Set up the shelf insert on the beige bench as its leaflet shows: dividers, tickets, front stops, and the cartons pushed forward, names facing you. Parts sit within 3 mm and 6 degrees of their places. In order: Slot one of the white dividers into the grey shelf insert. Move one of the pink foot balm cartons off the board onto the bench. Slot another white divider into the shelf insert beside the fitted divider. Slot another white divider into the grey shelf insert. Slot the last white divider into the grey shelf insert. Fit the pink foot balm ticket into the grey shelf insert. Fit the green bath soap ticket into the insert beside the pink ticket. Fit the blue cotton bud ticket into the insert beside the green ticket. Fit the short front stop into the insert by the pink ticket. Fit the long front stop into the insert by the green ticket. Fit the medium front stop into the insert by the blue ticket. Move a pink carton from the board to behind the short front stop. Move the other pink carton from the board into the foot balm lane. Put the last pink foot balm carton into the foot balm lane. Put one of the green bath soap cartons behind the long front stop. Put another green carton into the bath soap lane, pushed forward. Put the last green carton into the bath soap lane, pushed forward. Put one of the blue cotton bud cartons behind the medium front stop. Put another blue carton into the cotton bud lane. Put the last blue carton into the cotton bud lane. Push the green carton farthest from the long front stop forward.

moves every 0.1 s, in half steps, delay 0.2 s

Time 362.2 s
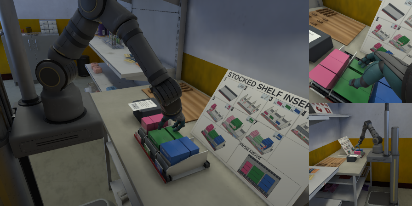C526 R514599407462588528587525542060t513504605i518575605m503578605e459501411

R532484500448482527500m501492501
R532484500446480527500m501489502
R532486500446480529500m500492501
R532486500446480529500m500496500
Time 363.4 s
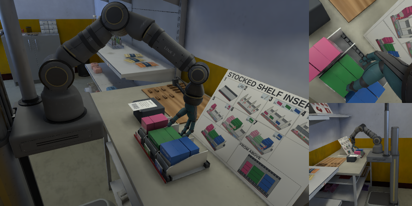C526 R522604405436571470564570530070t513498605i518580605m503581605e471514429

R494508501
R494502501
R494500501
R494500501
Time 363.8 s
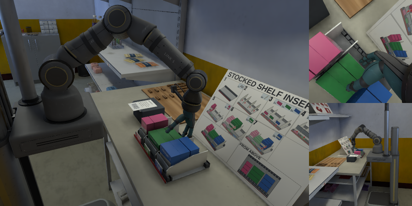C526 R521607404436571470564570531070t513498605i518580605m503581605e471515429

R494500501
hold
hold
hold
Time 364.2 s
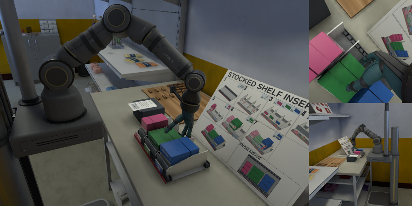C526 R520607405436571470564570531070t513498605i518580605m503581605e471514429

R500498502
R498498502
R497498504
R496500501
R498500502
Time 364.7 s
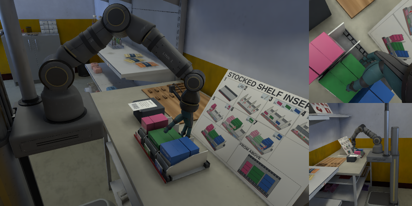C526 R519607405436571470564570531070t513498605i518581605m503581605e471514429

hold
hold
R504496503
R509486505
R511464506
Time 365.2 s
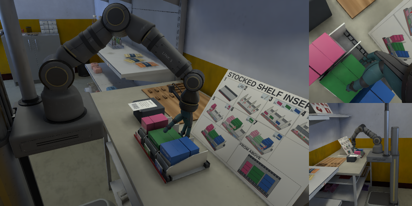C526 R519607405436571470564570531070t513498605i518581605m503581605e470514429

R513440506
R508422503
R504414499
R504410486501500496500
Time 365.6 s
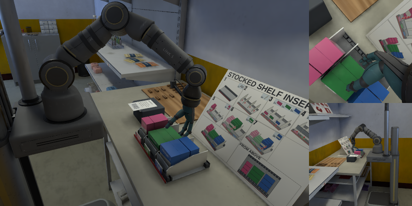C526 R521600406437571470564570531070t513498605i518581605m503581605e469511429

R506406471503500492500
R509398445506500487500
R511392421509500481500
R513392403511500477500
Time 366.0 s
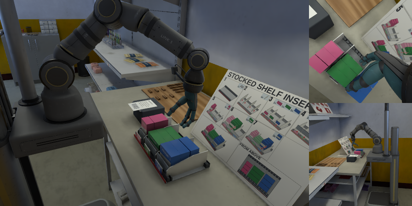C526 R522586403439574471567568532070t513498605i518581605m503581605e464506427

R514398395512500473500
R516422395511500475500
R515448405511500477500
R509474435508500485500
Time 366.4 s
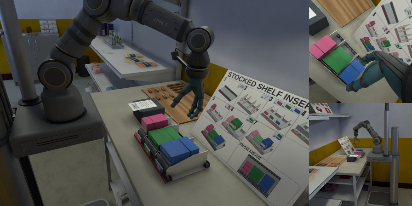C526 R524571388449583476575556535070t513498605i518581605m503581605e460501418

R505490462
hold
hold
hold
